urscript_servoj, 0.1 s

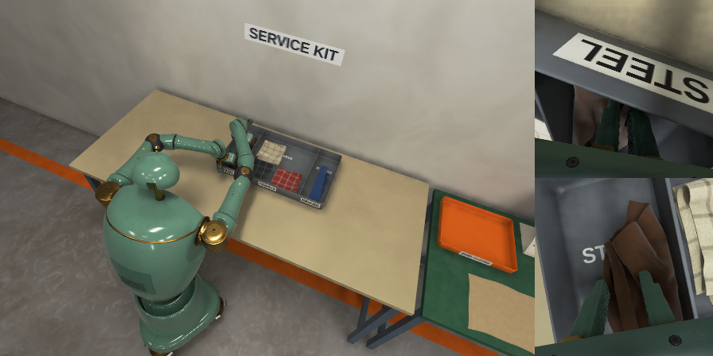R joints 111 3 -80 38 98 -95 -115, 781 -91 45, 40 -2 -92, -3 -100 1, 34. L joints 115 3 -94 80 99 -85 106, 630 -79 23, 42 -18 -89, 3 98 -19, 10. Torso joints 149. Base. Camera -350 -571 1287, 60 17 -78, 36 -93 7
servoj([1.9334, 0.0455, -1.4004, 0.6616, 1.7021, -1.6500, -2.0002]) # right
rq_move(176) # right
servoj([2.0080, 0.0606, -1.6410, 1.3998, 1.7260, -1.4856, 1.8453]) # left
rq_move(232) # left
set_torso([0.149])
set_base([0.000, 0.000, 0.0000])

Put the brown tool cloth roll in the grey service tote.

servoj([1.9335, 0.0443, -1.4003, 0.6594, 1.7020, -1.6496, -2.0014]) # right
servoj([2.0081, 0.0582, -1.6431, 1.3977, 1.7267, -1.4873, 1.8514]) # left
rq_move(236) # left
set_base([0.000, 0.000, -0.0001])
